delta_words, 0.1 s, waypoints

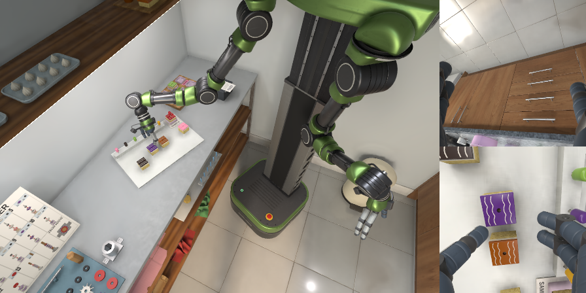R -399 1029 808, -10 99 -2, -69 -5 72, 54, tips 0 -36 145, 12 35 146, -12 35 147. L 532 905 300, 8 90 -42, 84 16 52, 126, tips 0 75 145, 12 -74 147, -12 -74 147. Base. Camera 1119, -2 81 59, 100 3 0

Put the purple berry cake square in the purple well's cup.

R left 2 down 11 near 16 tipaway 1 ccw 1 tipright 5 open 1t500499501i500501501m500500500 L right 0 B500500501
